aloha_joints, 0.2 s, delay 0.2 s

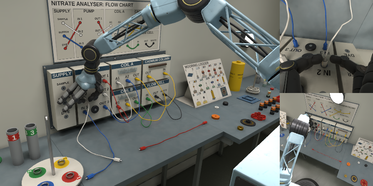R joints 5 54 30 75 -42 44 -50, 943 168 189, 31 -1 -95, 4 100 1, 16, tips 0 -21 158, 30 125 157, 0 18 160, -30 122 160. Torso joints 521. Base. Camera 13 701 652, 67 -65 -37, -68 -73 3
[0.086, 0.948, 0.522, 1.301, -0.724, 0.760, -0.876, 0.11, 0.000, -0.021, 0.158, 0.030, 0.125, 0.157, 0.000, 0.018, 0.160, -0.030, 0.122, 0.160, 0.521, 0.000, 0.000, 0.000]

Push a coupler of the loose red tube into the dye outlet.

[0.141, 0.851, 0.573, 1.426, -0.708, 0.769, -0.969, 0.11, 0.000, -0.021, 0.158, 0.030, 0.125, 0.157, 0.000, 0.018, 0.160, -0.030, 0.125, 0.157, 0.521, 0.000, 0.000, 0.000]
